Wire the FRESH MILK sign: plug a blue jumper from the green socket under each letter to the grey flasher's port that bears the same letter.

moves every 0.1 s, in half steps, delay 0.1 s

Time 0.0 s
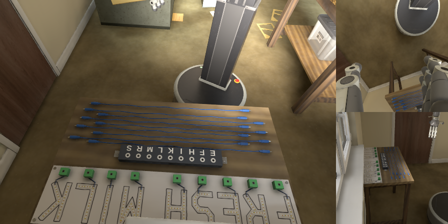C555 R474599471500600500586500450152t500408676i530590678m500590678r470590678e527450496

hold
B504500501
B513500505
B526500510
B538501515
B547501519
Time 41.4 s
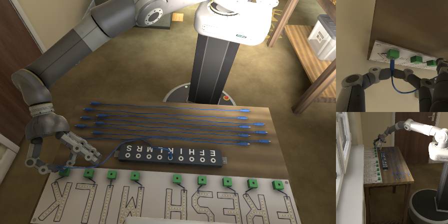C555 R420647299524561424595503533001t500487656i530610668m500510659r470608670e486565389

R498524503i500492505r500494503
R498524503i500492505r500496502
R498524503i500493504r500501499
hold
hold
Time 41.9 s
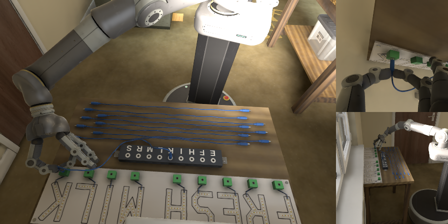C555 R420648299524561424595503532000t500487656i530599675m500511659r470599676e485566389

hold
hold
hold
hold
R498510503i500499500m500466475
R498504503t500514491i500506496m500475483
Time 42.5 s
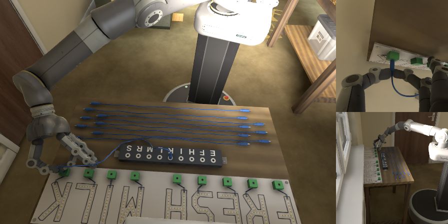C555 R420648299524561424595502532000t500487656i530598675m500510659r470603674e485566389

R498502503t500500498i500516490m500495495r500513491
Rt500490502i500517490m500509501r500521484
R497500505t500489502i500516489m500512501
R495494507t500489502i500514490m500513502r500514489
R494482515t500494501i500511491m500507501
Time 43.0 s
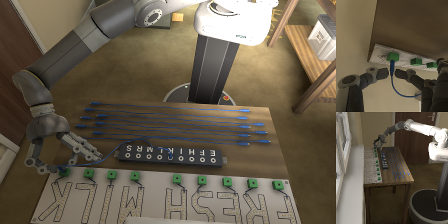C555 R420648300524561425595502532020t500477658i530618662m500520660r470618663e485565389

R493474524t500498500m500502500r500508493
R491462530t500501500m500499500r500504496
R491452530t500501500i500504497
R493450524
R499454519501498498500i500503497
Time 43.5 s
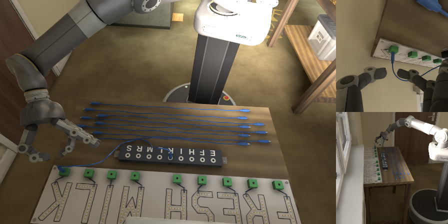C555 R417638307524561424595503532023t500476658i530623658m500522660r470624657e485557391

R525460513501492498500e517462493
R556464510503486500500
R589472509506482499500
R610478511506480499500
R622486515506478499500
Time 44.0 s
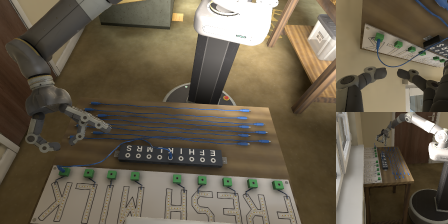C555 R432629311532563429591501542023t500476658i530625657m500522660r470625657e492542388

R626490515507476497500
R627492514507476497500
R627496514507476497500
R627498514507474497500
R626500515506474499500
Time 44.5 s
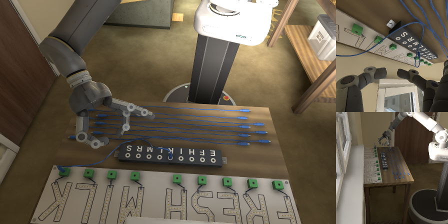C555 R471626315547566441579498561023t500476658i530625657m500522660r470625657e510520385

R626502515507476500500
R627502514507474500500
R627504514507474500500
R626508515507474500500
R627508514507472500500
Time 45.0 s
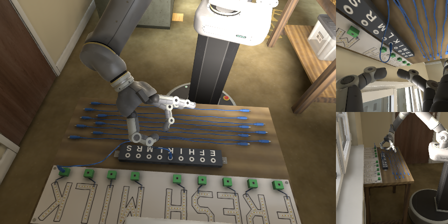C555 R502627320557569455565495576023t500476658i530625657m500522660r470625657e523511385

R626510513507472500500
R624514514509470501500
R624516514508470503500
R623520513508468503500
R623526513508466503500
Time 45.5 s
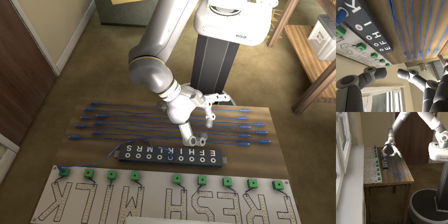C555 R537631324565572476542491590023t500476658i530625657m500522660r470625657e538505383

R618536512507462505500
R614546512508460506500
R595560508508462506500
R570570505505468506500
R537566504502482504500
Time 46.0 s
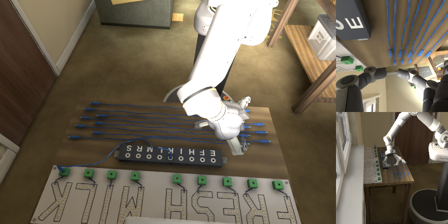C555 R569646327564577507506485599023t500476658i530625657m500522660r470625657e554513372

R513552502
R502528501
R499508502
hold
R498500499500500500500
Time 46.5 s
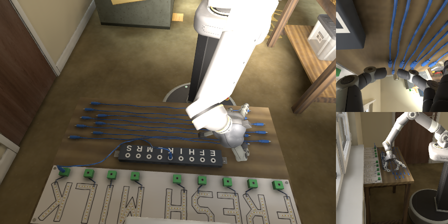C555 R571653328563577509504485599023t500476658i530625657m500522660r470625657e554518369

R498500499
R500502500t500504500m500496500
R498510499t500505500m500495500
R498520496m500495500
R498522496t500504500m500495500
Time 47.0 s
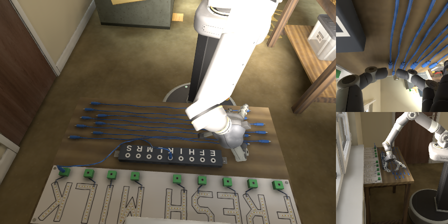C555 R570656327563577509503485599015t500480658i530625657m500518660r470625657e554520367

R500518500t500503500m500495500
R502510501t500503500m500495500
R500506500t500504500m500495500
R499504502t500504500m500495500
R499506502t500504500m500495500
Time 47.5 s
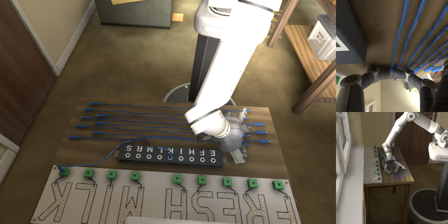C555 R570658327563577509503485599004t500484658i530625657m500511660r470625657e553522366

R500506503t500499500m500499500
Rt500507496i500496503m500486491r500496503
R500502503t500515490i500493506m500473480r500493506
R500498503t500521485i500493506m500465470r500493506
R500488503i500492506r500492506
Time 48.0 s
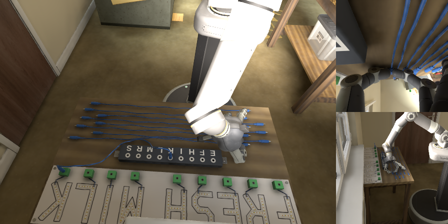C555 R570658327563577509503485599003t500484658i530620661m500511661r470619661e554522366

R499478502t500522485i500492506m500466473r500492506
R500470500t500520487i500492506m500470478r500492506
R500466500t500517489i500492505m500474482r500492505
R500468500t500513492i500492505m500479486r500492505
R500472500t500512493i500492505m500481488r500492505
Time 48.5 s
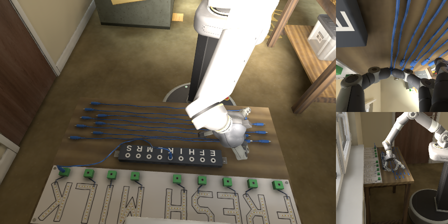C555 R570650327563577509504485599003t500484659i530608669m500510661r470608669e554516370

R500486500i500492505r500492505
R500496500i500492504r500492504
Ri500493504r500492504
hold
R500496497t500512492i500495502m500481487r500496502
